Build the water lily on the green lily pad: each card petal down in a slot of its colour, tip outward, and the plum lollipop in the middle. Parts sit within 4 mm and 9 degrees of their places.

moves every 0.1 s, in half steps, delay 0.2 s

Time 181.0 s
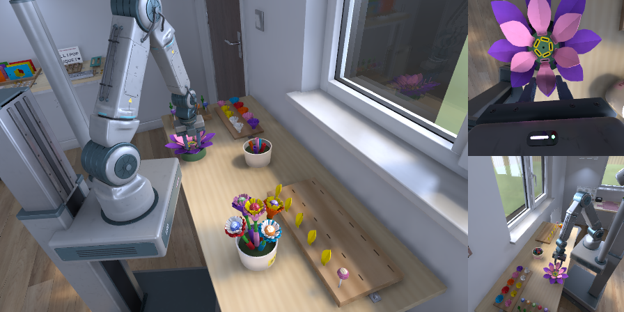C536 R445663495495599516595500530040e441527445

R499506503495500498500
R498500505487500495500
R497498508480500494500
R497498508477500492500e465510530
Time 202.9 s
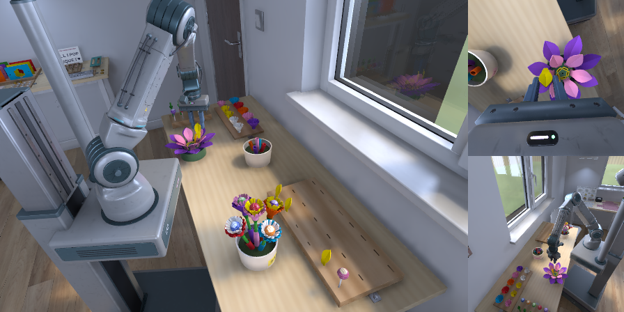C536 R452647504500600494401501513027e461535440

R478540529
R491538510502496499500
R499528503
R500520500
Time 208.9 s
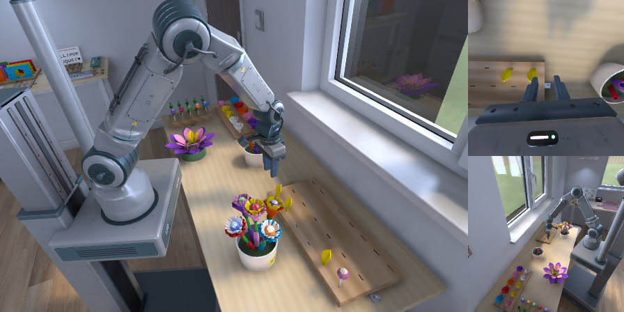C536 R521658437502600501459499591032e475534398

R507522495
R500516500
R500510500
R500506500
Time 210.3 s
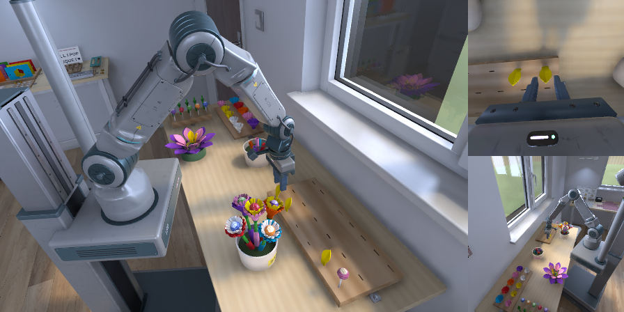C536 R527667432503600501467500594032e481539398

R500512500
R500506500
hold
hold
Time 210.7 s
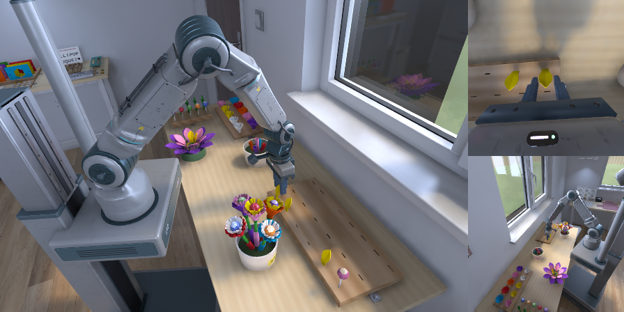C536 R527670432503600501466500594032e483541399

hold
R500500500500500500494
hold
hold
hold
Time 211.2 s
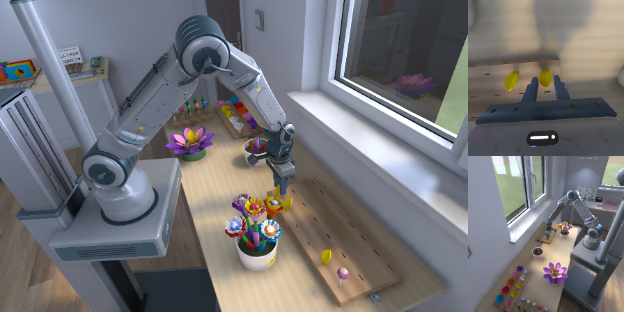C536 R527671432503600501466500594027e483542399

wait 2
R500496500
R500488500
R500466500e485484485
R498444501
R492424506500494500500
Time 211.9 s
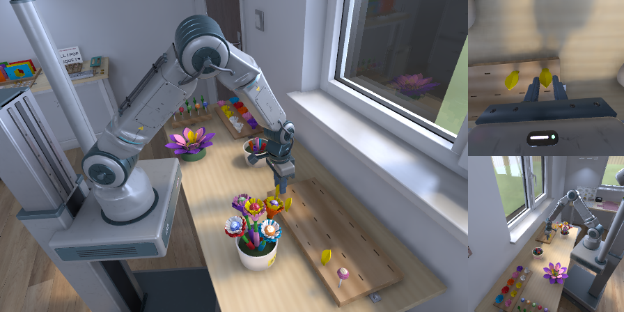C536 R527670432503600501466500594026e483541399

R481414517500486500500
R458420538500468500500
R433438557500450500500
R413466575501434502500
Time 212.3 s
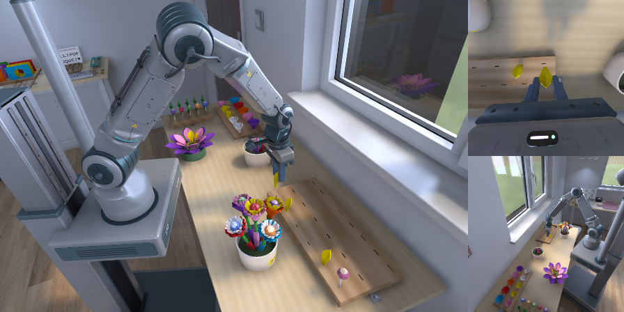C536 R526658433503600501464500593026e474533396

R401486589501424502500
R395498594501418502500
R391498595500418500500
R392500593500418500500e498500531
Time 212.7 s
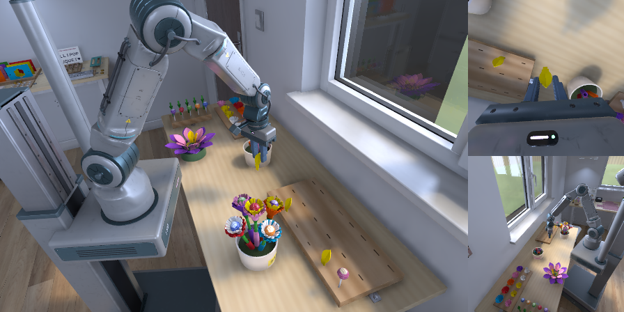C536 R508647448502600502426500568026e465527399

R392500593501418502500
R394500592501420502500
R392500593501420502500
R392500593501418502500
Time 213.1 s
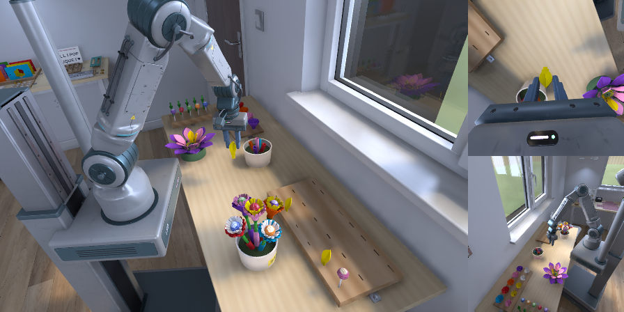C536 R489647465501600503402500522026e464526406

R395500594501418502500
R394500592501420502500
R392502593501420502500
R396508591501420502500e519550590
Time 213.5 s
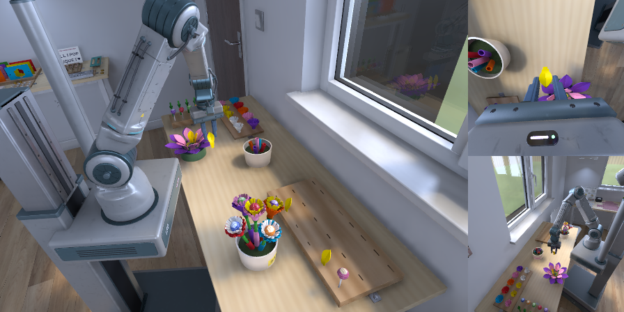C536 R466647484498600502407499464026e467530418

R400518587501424502500e515558596
R414530572501436502500e507556591
R433536555502450499500e501550578
R460538533502470499500e500540555
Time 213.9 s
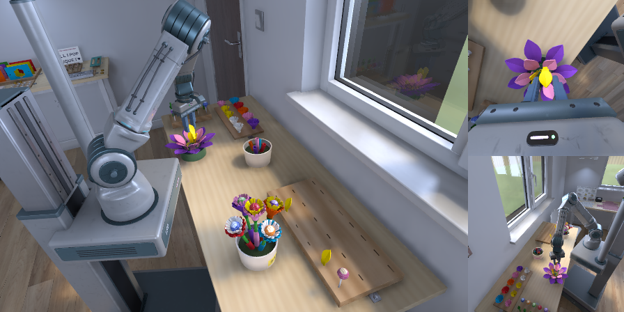C536 R444648503497600501442499419026e471540437

R481534517500486500500
R494526507500494500500
R498518501
R499510498
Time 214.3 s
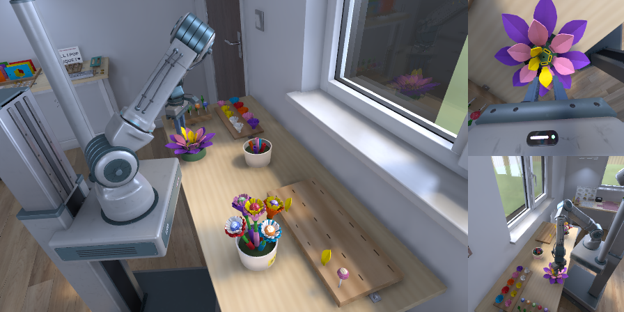C536 R432656513496600500470499405026e471549449

R502504499
R502502499
hold
hold
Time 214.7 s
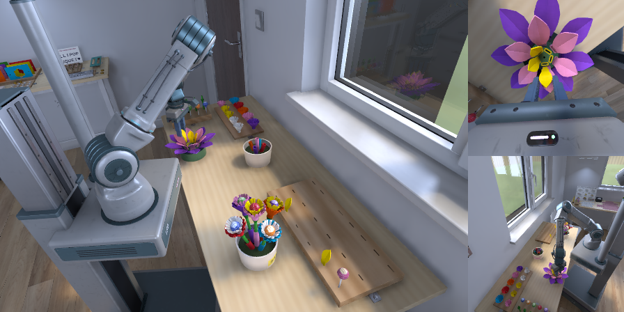C536 R432658514497600500471499404026e471550451

hold
R502500499500502500500
hold
R504502498500502500500
R504502498
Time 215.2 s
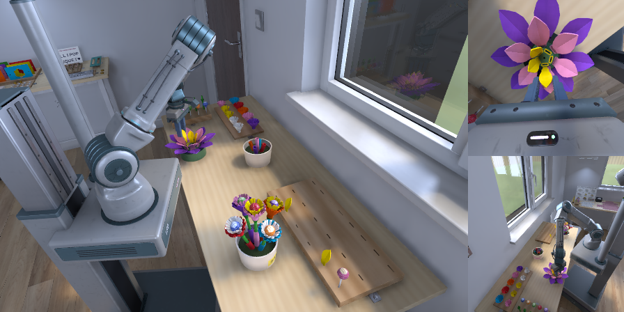C536 R432659513496600500470499405026e471550451

R504504498
R502506499
R502508499
R500508500
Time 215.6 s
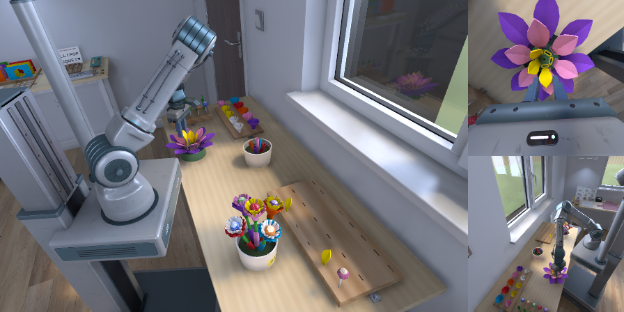C536 R433659513496600500470499405026e472550451

R500508500
R500510500
R502512499
R502512499501500502500
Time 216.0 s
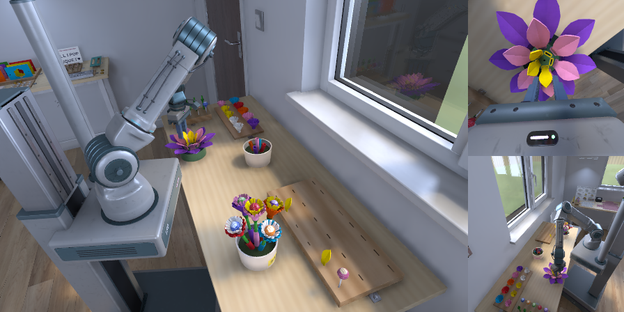C536 R433661513496600500470499405026e472551451

R502510499
R502508499
hold
hold
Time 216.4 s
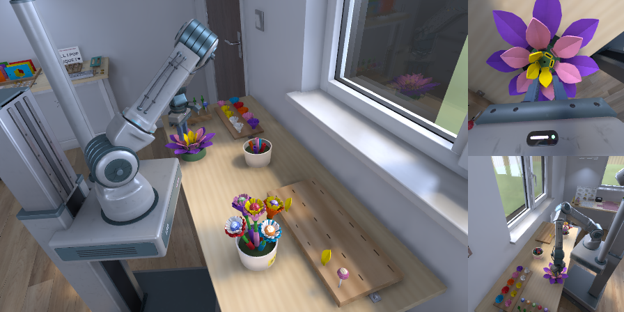C536 R433664513496600500470499405026e472552452

hold
R499500498500500500506
hold
hold
hold
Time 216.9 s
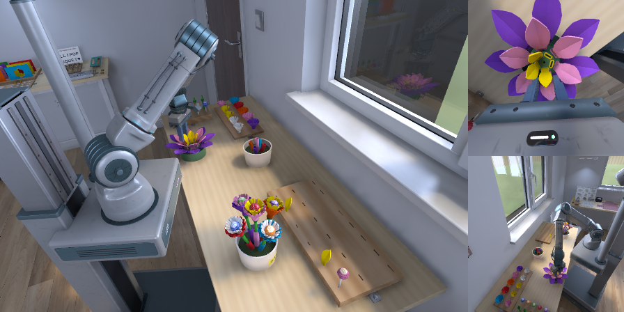C536 R433664513496600500470499405032e473553452

R500498500
R500496500
R500490500
R500482500
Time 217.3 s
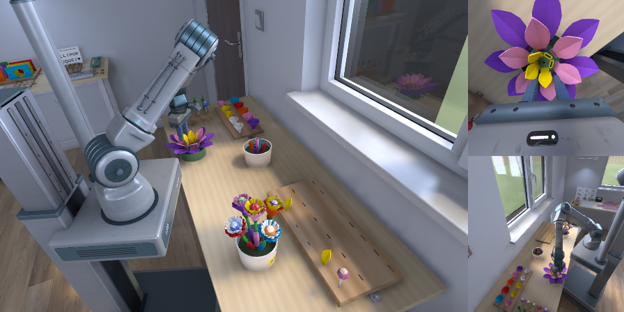C536 R433664513496600500470499405032e472553452

R500474500
R500468500
R503468497500502500500
R509474492500506500500
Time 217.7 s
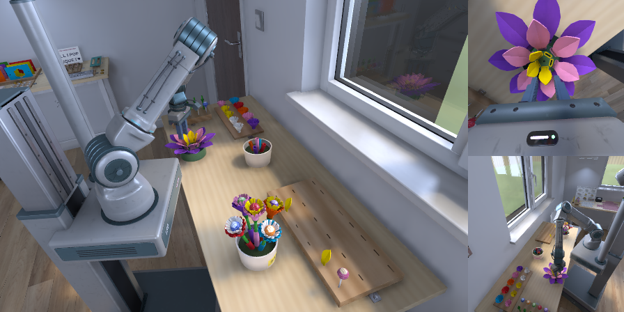C536 R433661513496600500470499405032e472551451

R525484476500518500500
R547492453500536500500
R571498428500552500500
R589500409500564500500e509456411
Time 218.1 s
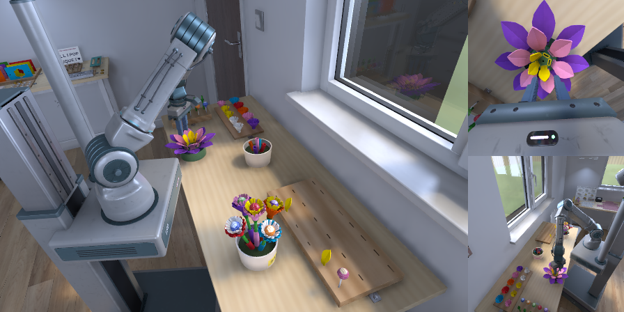C536 R435655511496600500464499407032e472547446

R600502400500572500500
R604502398500574500500
R604500398499574498500
R603500396499574498500
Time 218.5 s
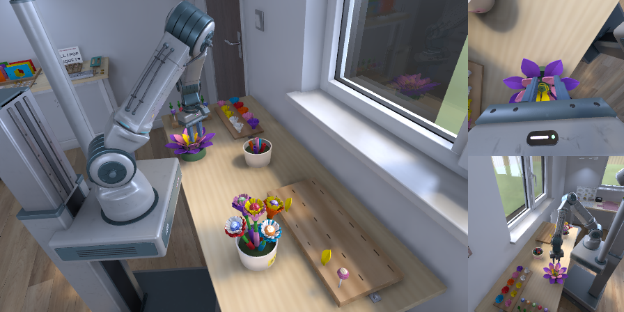C536 R453655494496600502428499430032e473538429

R603502396500576500500
R603502396498576501500
R604502398497574499500
R604502398497574499500
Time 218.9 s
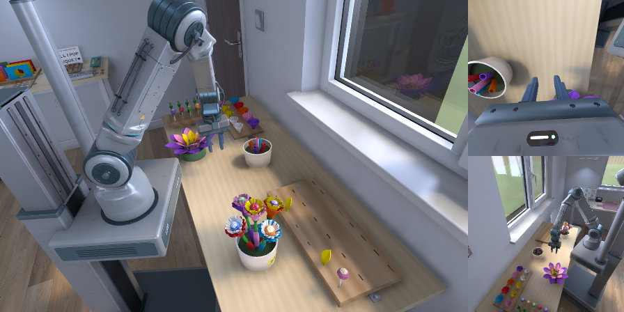C536 R474656473498600504403499477032e470531412

R606502397499574498500e503500442
R605502395499574498500
R605502395499574498500
R601500397498576501500
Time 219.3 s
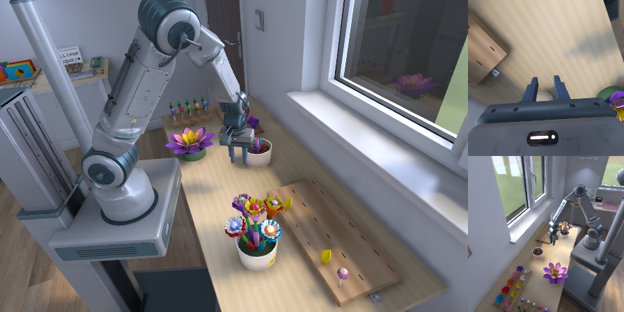C536 R496656452500600504405499531032e469529400

R600504400498574501500
R599508402497570499500
R585516415499560498500
R565522435499546498500
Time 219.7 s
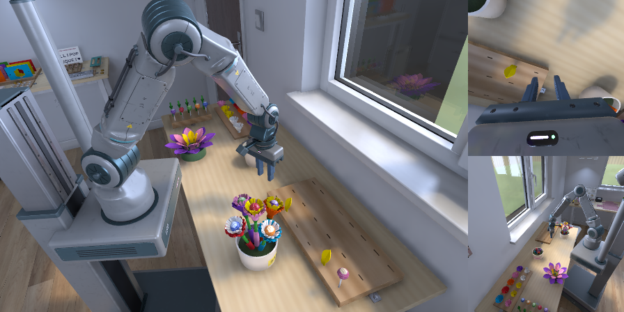C536 R518656430502600502434499576032e472532391

R541528458500530500500
R521526482498514501500
R508522494
R502516499499500498500
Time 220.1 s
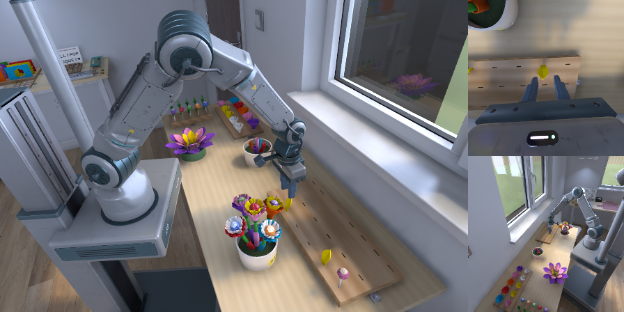C536 R532661416502600502464499593032e478537387

R500510500
R500506500
hold
hold
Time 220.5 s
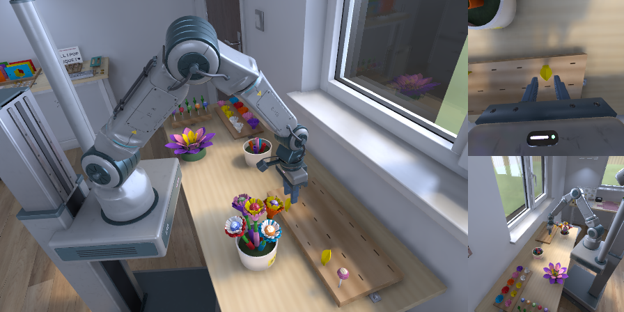C536 R533664415503600501466500594032e480539387

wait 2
R498502501
R498506501
R500514500
R500522500
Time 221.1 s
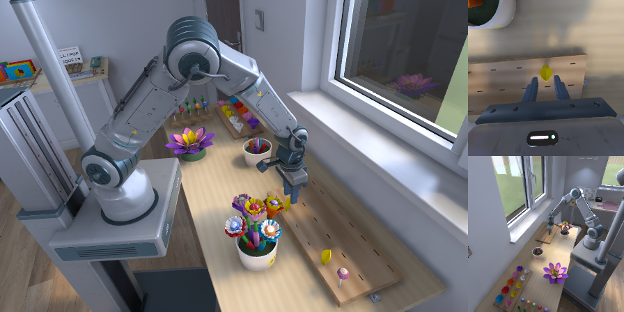C536 R533665415503600501466500594032e480540388

R500524500
R500520500
R500512500500502500500
R500508500
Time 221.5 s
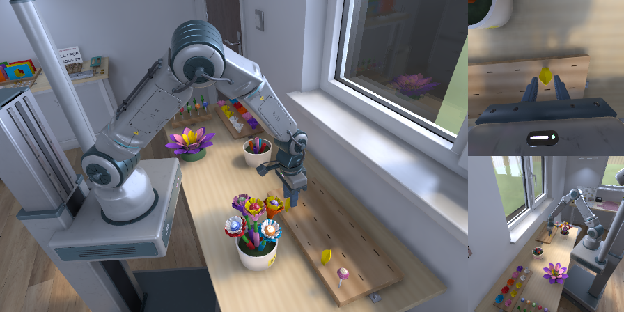C536 R533668415503600501466500594032e482542388

hold
hold
hold
R500500500500500500494
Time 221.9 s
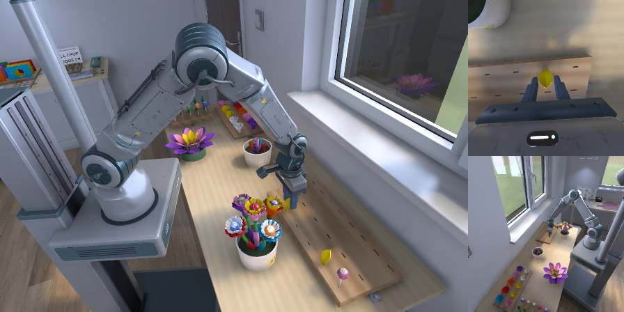C536 R533671415503600501467500594032e483543389

hold
hold
hold
hold
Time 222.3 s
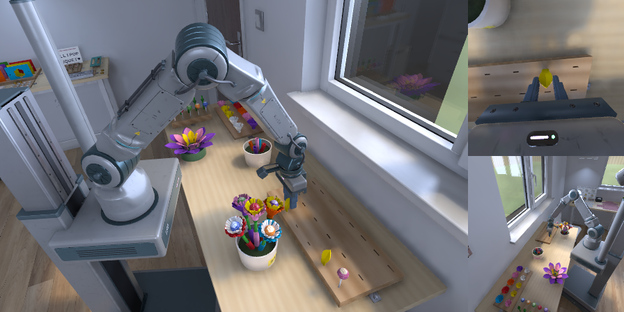C536 R533671415503600501467500594027e483543389

hold
R500494500
R500486500
R500468500
R498448501500498500500
R493424505500492500500e458462483
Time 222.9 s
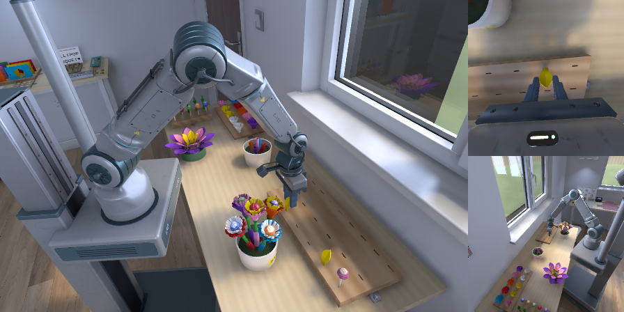C536 R533669415503600501467500594027e483542388

R485412515500482500500
R464420533500460500500
R442438553501438502500
R424464570501416502500
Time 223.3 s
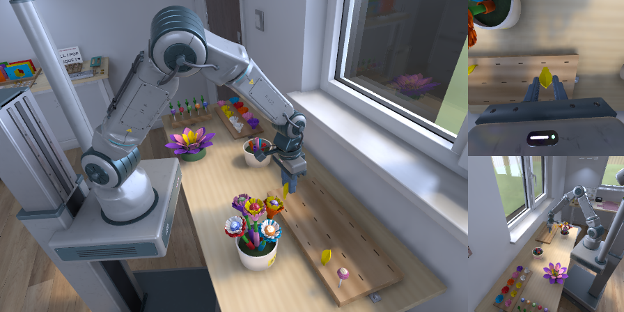C536 R531653417503600501458500591027e475535386

R414486579500404500500
R409498586500398500500
R407498586501396502500
R406500585501396502500e501500508
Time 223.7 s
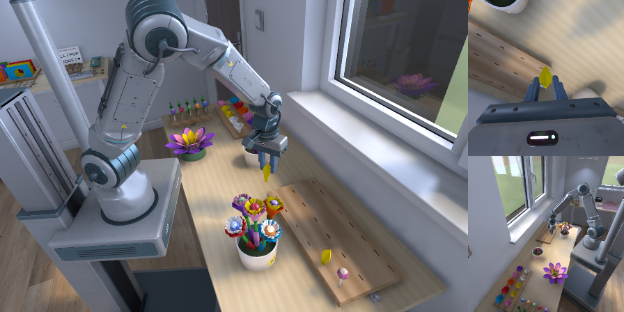C536 R515647432502600502414501550027e466528388

R406500585503396501500e509504511
R407500586503398501500e516508517
R407500586500398500500e523512527
R406500585500396500500
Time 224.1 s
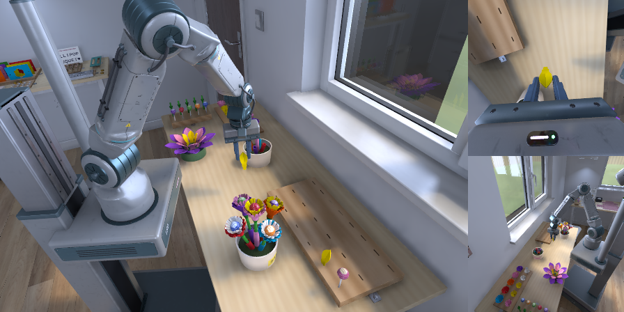C536 R495647450499600503403500478027e465527391

R406500585501396502500
R408500584501398502500
R409502586500398500500
R407500586500396500500
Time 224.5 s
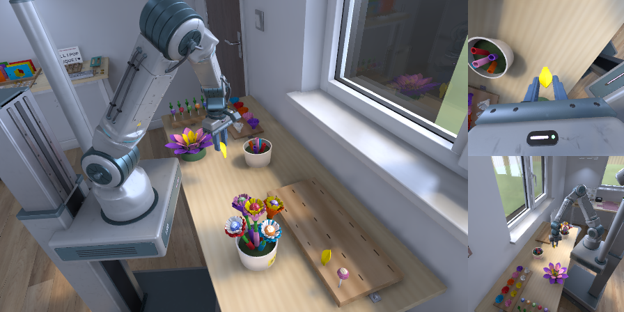C536 R475647467498600502444500417027e471530397

R406500585500396500500
R407500582501398502500e534552588
R410502583501400502500e528558595
R416510578500404500500e518558601
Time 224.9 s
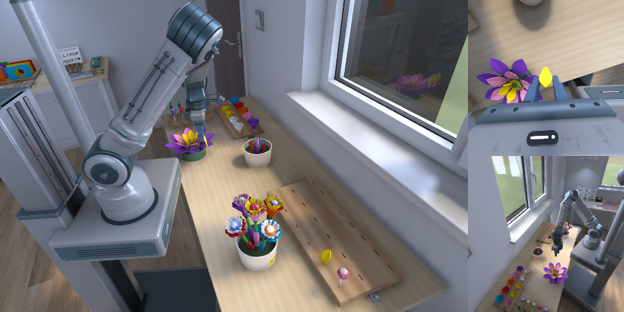C536 R456647485498600499515500401027e478538413

R424518570500414500500
R440530552500436500500
R461538535500458500500
R481538517500478500500
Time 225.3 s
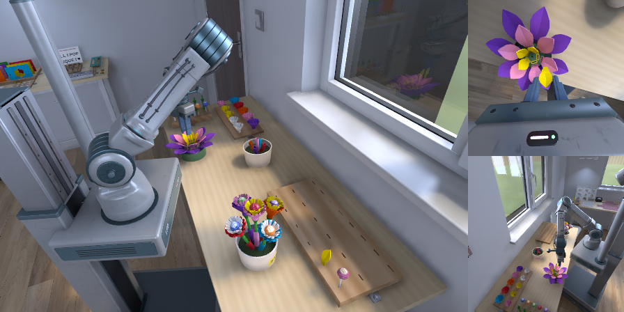C536 R441648499498600497568499426027e483549433

R494532507
R500526500501498502500
R499518498
R500510500
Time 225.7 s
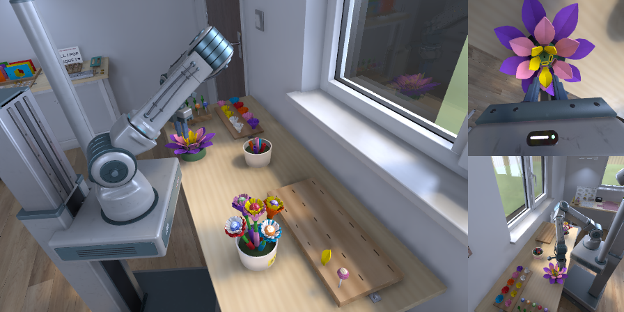C536 R435657504499600497581499442027e482556443

R502504499
R502502499
hold
hold
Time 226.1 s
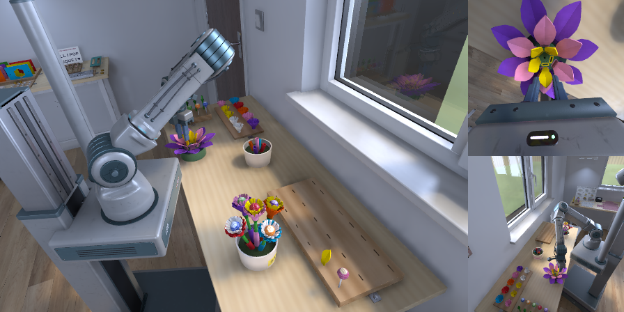C536 R435659504498600497582499442027e483557444

hold
R500500500502502499500
R500500500504502498500
R501502502
R501502502504500498500
R501504502
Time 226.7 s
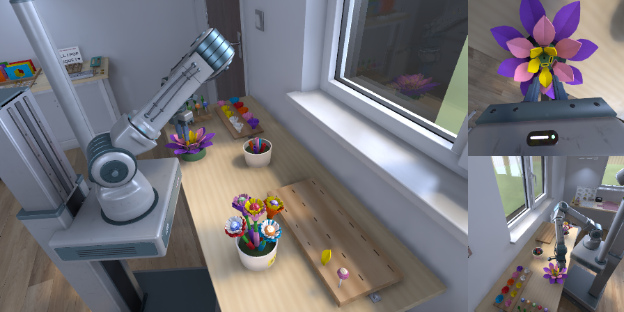C536 R435659504499600498581500441027e483557443

R501506502
R501506502
R500508500
R502510499
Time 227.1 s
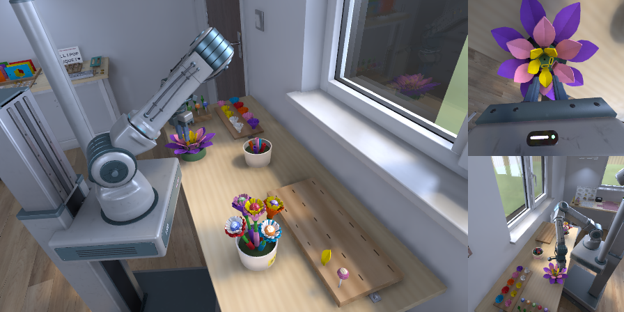C536 R436660504500600500581500441027e483557444

R502512499
R501512502499502503500
R500512500
R500510500
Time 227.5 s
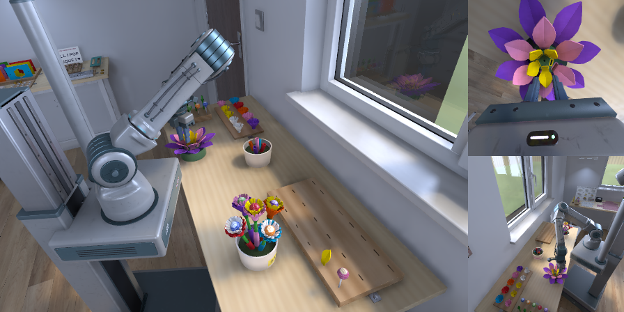C536 R436662504500600500581500441027e483558444

R500506500
R500504500
hold
hold
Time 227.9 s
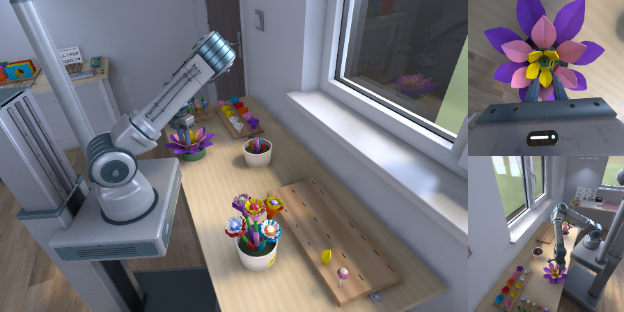C536 R436664505498600499581501441027e483559445

hold
R500498500500500500505
hold
hold
hold
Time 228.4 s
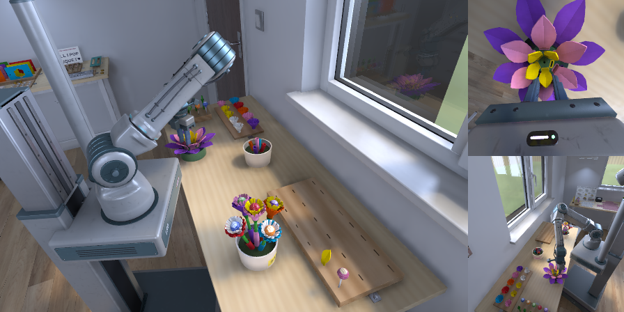C536 R436664505498600499581501441032e483560445

hold
R500496500
R500488500
R500476500
R500466500e500488485
